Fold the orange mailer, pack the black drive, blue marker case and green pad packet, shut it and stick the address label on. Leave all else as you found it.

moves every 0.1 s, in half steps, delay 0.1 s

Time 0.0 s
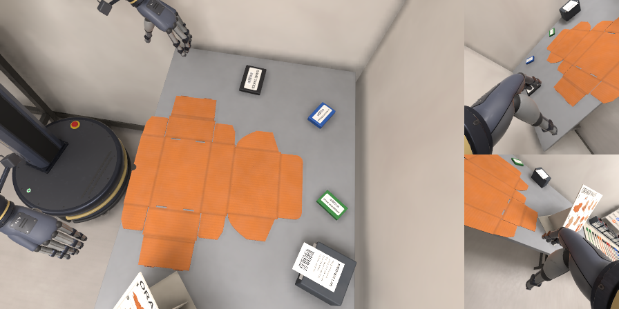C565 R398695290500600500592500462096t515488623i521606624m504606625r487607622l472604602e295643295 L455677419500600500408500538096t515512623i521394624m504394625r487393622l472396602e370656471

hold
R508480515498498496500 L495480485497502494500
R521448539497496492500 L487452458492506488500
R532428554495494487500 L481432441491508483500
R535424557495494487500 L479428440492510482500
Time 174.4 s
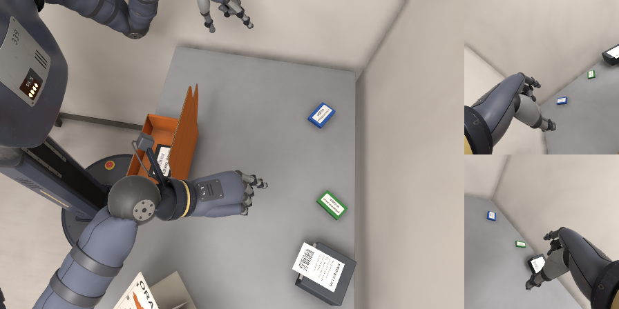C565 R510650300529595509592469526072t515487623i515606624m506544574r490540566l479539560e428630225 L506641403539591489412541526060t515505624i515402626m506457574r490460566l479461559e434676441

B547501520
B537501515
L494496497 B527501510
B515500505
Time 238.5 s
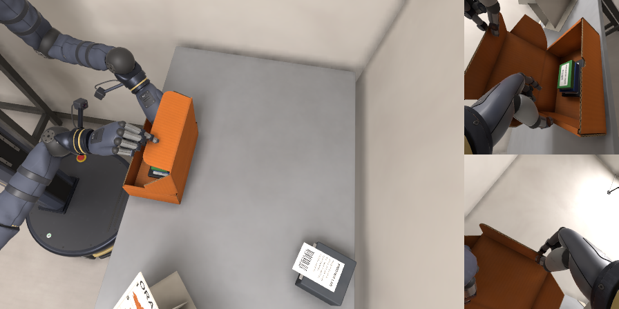C565 R454669338587548497548413491000t515541624i516554625m506545563r490543556l478542551e359680272 L456707370542591501460518590046t512495624i515410625m506457574r490460566l479461560e364688431

hold
Rt501511496i502487495
Rt500503499i500497499
Rt500499500i500501500
Rt500498500i500502500
Rt500497500i499503500 Lt506499500
Rt500494500i499505500m500500501r500499501l500500501
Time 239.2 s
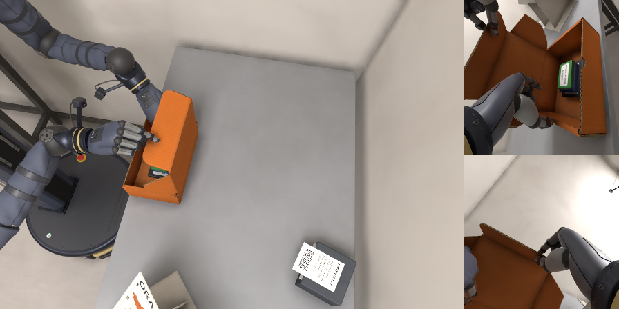C565 R454669338588548497548413491000t515539624i516556626m506545563r490543556l478542551e359680272 L456707370542591501460518590046t512495624i515410625m506457574r490460566l479461560e364688431

Rt500486500i499514499m500498504r500498504l500499504
Rt500479501i499520500m500499507r500499503l501497504
Rt500474501i499525500m500500505r500498506l501499504 Lt506498500
Rt500478500i500520500m500500506r500500504l500500503
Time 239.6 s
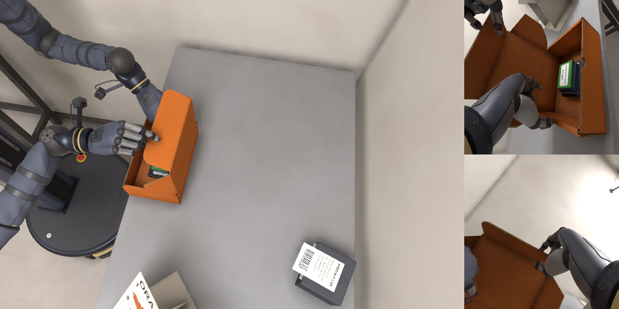C565 R454669338587548497548413491021t515522625i515573626m507543568r490542559l478539554e359680272 L456707370542591500460518590047t513495624i515410625m506457574r490460566l479461560e364688431

Rm500500505r500500504l500500503
Rr500500502 Lt506498501
Rr500500502l501500502
Rr500500502
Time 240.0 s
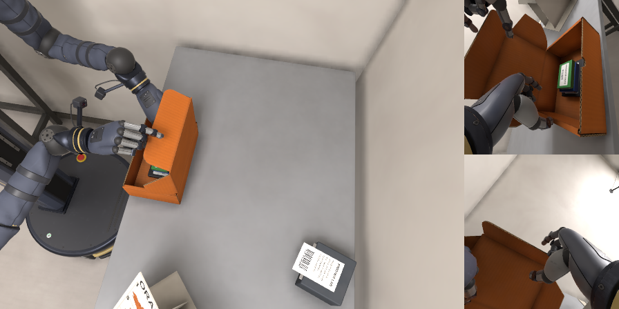C565 R454669338588548497548413491047t515504624i515589625m507544574r490541564l478539558e359680272 L456707370542591500460518590047t513495624i515410625m506457574r490460566l479461560e364688431

R497498500r500500502l501500501 Lt506497501
R483492503r500499501
R469486507
R462484509l500500501
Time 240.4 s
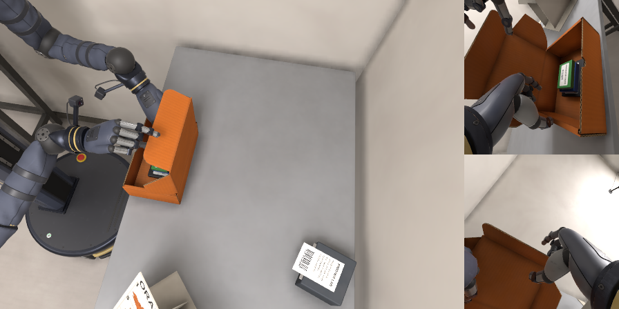C565 R450667338587548497548413491047t515504624i515589625m507544574r490540566l479539559e357681272 L456707370542591501460518590046t513495624i515410625m506457574r490460566l479461560e364688431

R466486507
R482494505
hold
hold
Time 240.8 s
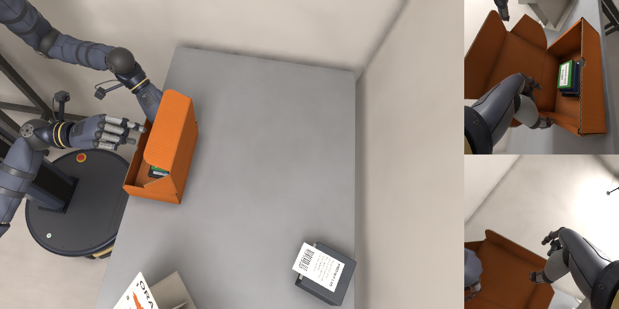C565 R445665339587548497548413491047t515504624i515589625m507544574r490540566l479539560e355682272 L456707370542591501460518590046t513495624i515410625m506457574r490460566l479461560e364688431

hold
hold
R511500483497486506500e507478454 L500488500
R517500467496472510500e508454415 L499462504493502502500
R517498458495466512500 L489436520483508503500t503499500
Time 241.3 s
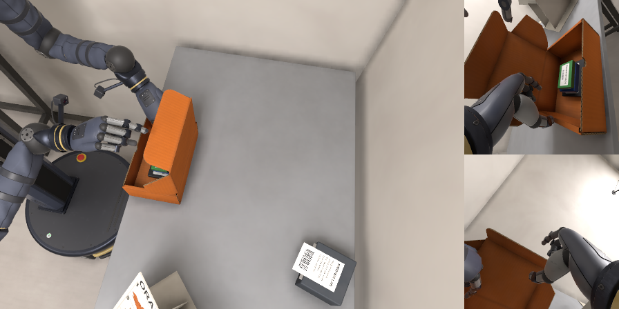C565 R447666337586552505552414497047t515504624i515589625m507544574r490540566l479539560e356677263 L456704370541591499460519590044t518493625i515410625m506457574r490460566l479461560e365688432

R513496460495464512500 L476428538473514505500t498502500e495484558
R511492464495464512500 L474436555468516505500t497503500
R513492466496466513500 L480446563466516507500
R514494464499466513500 L493458564465516508500
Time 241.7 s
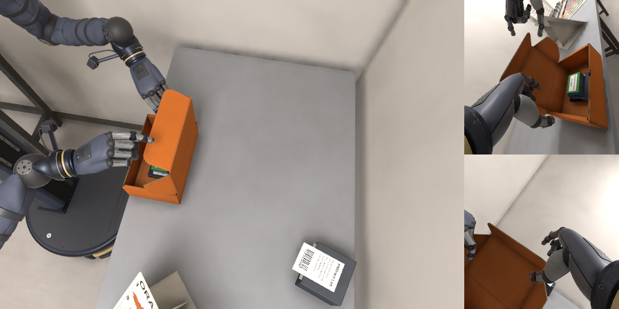C565 R449665329577559524558420515047t515504624i515589625m507544574r490540566l479539560e356661244 L451690380536590475469537587046t516495625i515410625m506457574r490460566l479461560e363684446

R515496460500466511500 L504470564465516508500e495482544
R517500455503464508500 L514480565465514508500e502488527
R518502454506464505500 L521488563465514508500e515492514
R518512454508466500500 L533494555465514508500e533496500
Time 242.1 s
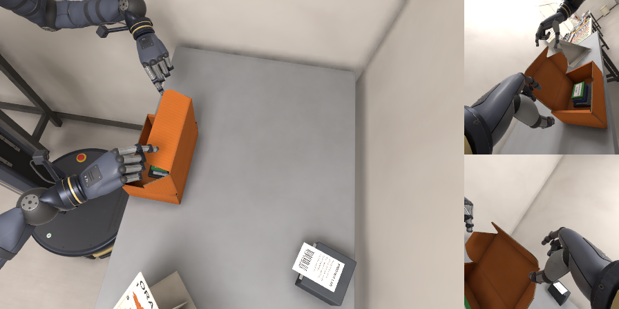C565 R453664321564563544557423529047t515504624i515589625m507544574r490540566l479539560e354649234 L453685393527581449475557578047t516495625i515410625m506457574r490460566l479461560e363681453

R518524457513468495500 L543500545465514508500
R517540458515470492500 L551498528468514508500
R516548463518472487500 L554494509469514507500
R513548474516474482500 L553488489469514507500
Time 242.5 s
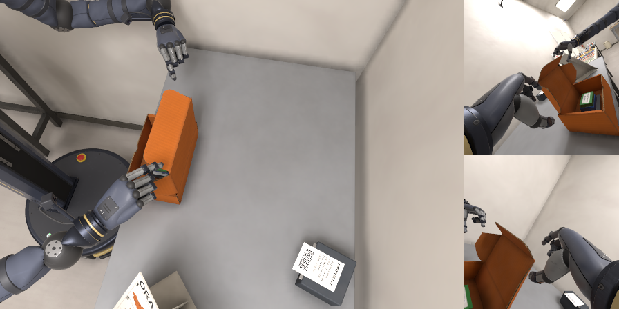C565 R456671312555554564545416532047t515504624i515589625m507544574r490540566l479539560e347665245 L463683399516567427479574563047t516495625i515410625m506457574r490460566l479461560e376680449

R511542488516476482500 L551482471469514507500
R509526511511478488500 L542478457469514507500
R507510525504480496500e536512525 L531478449470514505500
R504502520e522504512 L514486450477512504500
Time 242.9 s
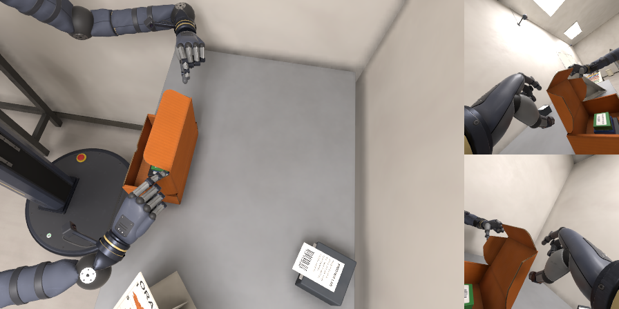C565 R458677314548543577532410531047t515504624i515589625m507544574r490540566l479539560e353673255 L472678390505548412482587546047t516495625i515410625m506457574r490460566l479461560e391679439

R500500508500496500500 L498496452486508503500
R501498514 L493498458
R504498528 L491498462
R507500534 L492500468
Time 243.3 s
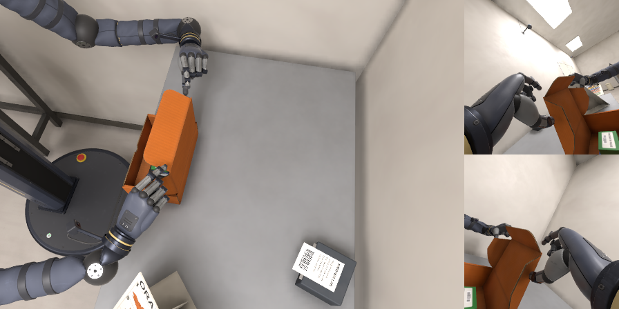C565 R459677317546543577532410531048t515504624i515589625m507544574r490540566l479539560e355673257 L471677380501542409482589541047t516495625i515410625m506457574r490460566l479461560e392680433

R505502532499500499500 L493502469
R495510523497498489500 L495500468
R486518512498498479500 L492502468499500499500
R479522505496496475500 L487510482497502489500
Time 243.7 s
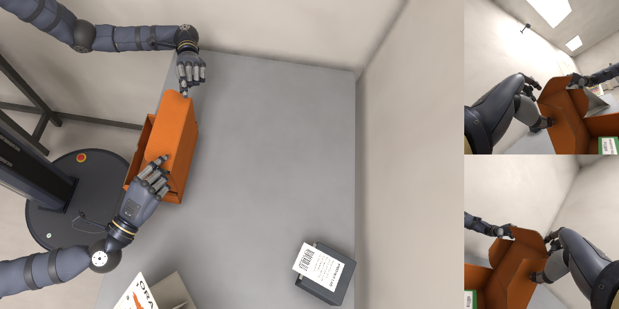C565 R458679322550540577522408533048t514504624i515590625m507544574r490540566l479539560e355676261 L469677373501542409483590541048t516496625i515410625m506457574r490460566l479461560e391682430

R476522505496496475500 L481518496495504479500
R476520505496496475500 L479522502493504475500
R475518507495494476500t501501501 L479522502493504475500t499500499
R475518507493492475500i500497501 L477520504493504475500
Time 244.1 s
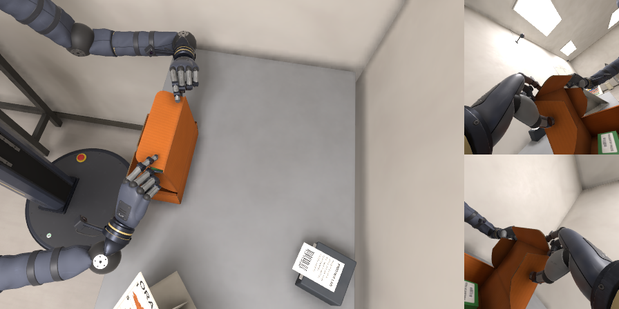C565 R453682323553533578505407536048t514505624i515592625m507544574r490540566l479539560e352679265 L465681373505538408499592538047t516495624i515410625m506457574r490460566l479461560e389683428

R472520507493492475500i501496501 L473516505493506475500
R472520507495492476500 L472516507493506475500
R473520508493492478500t500504500i501491501m500500499r500500499l500500499 L473516505495506473500t499500500
R476522508492492476500t501512499i501485500m500500497r500500497l500500497 L473516505496508475500
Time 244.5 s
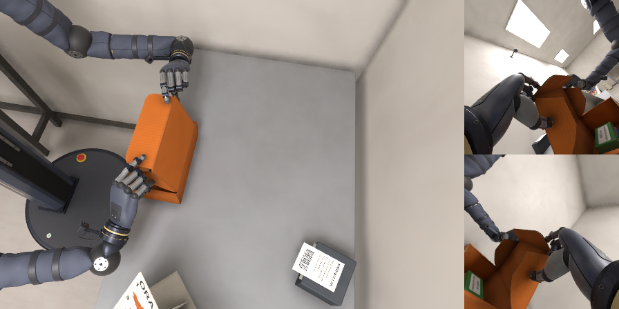C565 R447686324555527579486410540046t514506625i515591626m507544574r490540566l479539560e351680267 L460684374509533406519592534047t515495624i515410625m506457574r490460566l479461560e387684428

R476524505492492476500t502520498i502477499l501500497 L473518505496508475500t499500501
R476526505492492476500t502516499i502482499m500500497r500500497 L475520504496508475500
R477526504492492476500t501511499i502485499m500500497r500500497l501501498 L475520504496508475500t499501501
R480528504491490478500t500503500i500491499m500500497l500500498 L477522504496506475500
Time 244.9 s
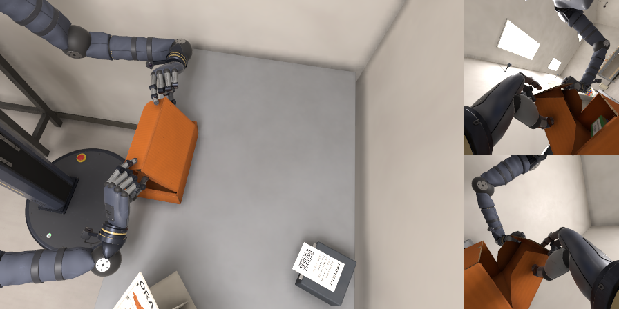C565 R442690325555521581467416544026t516520624i515580626m507544570r490540562l479540556e351681268 L454688376510529405538587531047t514496625i515410625m506457574r490460566l479461560e386684428

R483528503491490478500t500501500i500493499m500500497r500500497l500500498 L479524502496506475500
R485530502489492476500t500498500i500495499m500500497l500500498 L480526504499508475500e503494517
R485530502488492478500t500497500i500497500r500501499 L482528502499508475500t501500499e507492528
R486530503488492478500t500497500i500499500m500500501l500501500 L483526503499508475500e508490529
